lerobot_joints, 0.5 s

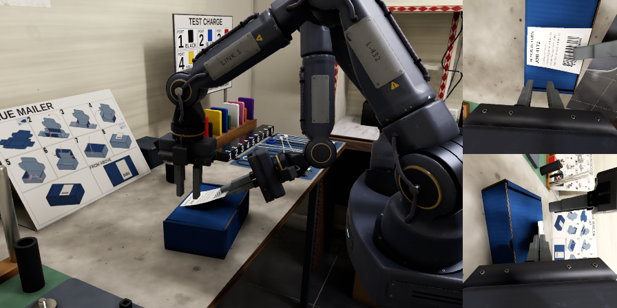R joints -37 56 1 131 29 -68 -102, 450 41 108, 87 27 -41, 42 0 91, 0. L joints -44 51 -46 88 18 55 -92, 516 107 126, 3 -1 -100, -100 1 -3, 26. Torso joints 469. Base. Camera 233 802 469, 25 -91 -33, -96 -27 1
{"right_j1.pos": -36.7, "right_j2.pos": 55.7, "right_j3.pos": 1.4, "right_j4.pos": 130.6, "right_j5.pos": 29.2, "right_j6.pos": -67.9, "right_j7.pos": -102.2, "right_grip.pos": 0, "left_j1.pos": -43.9, "left_j2.pos": 50.7, "left_j3.pos": -46.4, "left_j4.pos": 88.3, "left_j5.pos": 17.9, "left_j6.pos": 54.8, "left_j7.pos": -92.1, "left_grip.pos": 24, "t1.pos": 469.2, "forward.pos": 0.0, "left.pos": 0.0, "turn_left.pos": 0.0}

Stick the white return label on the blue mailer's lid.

{"right_j1.pos": -36.5, "right_j2.pos": 59.5, "right_j3.pos": 1.0, "right_j4.pos": 130.4, "right_j5.pos": 28.1, "right_j6.pos": -71.0, "right_j7.pos": -100.3, "right_grip.pos": 0, "left_j1.pos": -46.6, "left_j2.pos": 58.4, "left_j3.pos": -42.2, "left_j4.pos": 85.9, "left_j5.pos": 20.0, "left_j6.pos": 51.2, "left_j7.pos": -85.1, "left_grip.pos": 24, "t1.pos": 469.2, "forward.pos": 0.0, "left.pos": -0.1, "turn_left.pos": 0.0}
